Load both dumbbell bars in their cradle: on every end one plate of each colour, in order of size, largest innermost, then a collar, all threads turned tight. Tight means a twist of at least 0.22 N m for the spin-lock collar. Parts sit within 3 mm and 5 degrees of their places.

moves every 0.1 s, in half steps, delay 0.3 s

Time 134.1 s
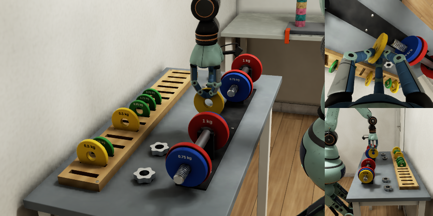C525 R525625536500600500463500407004t500482646i504504645m495503646e588503525

R518528458
R508514468
R496504476
R492498480
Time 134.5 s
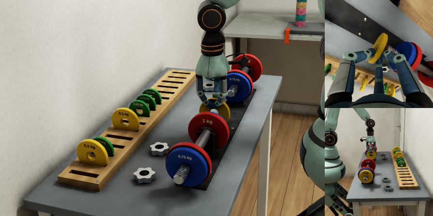C525 R530632528500600501464501407004t500482646i504504645m495503646e587504524

R492496480
R489496474
R488498470
R491498479
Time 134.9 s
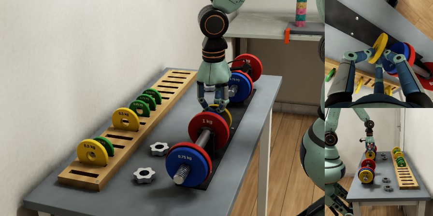C525 R528633523500600501464501407004t500482646i504504645m495503646e585504523

hold
R500496500
hold
R500500500t500522488i475484479m525485478
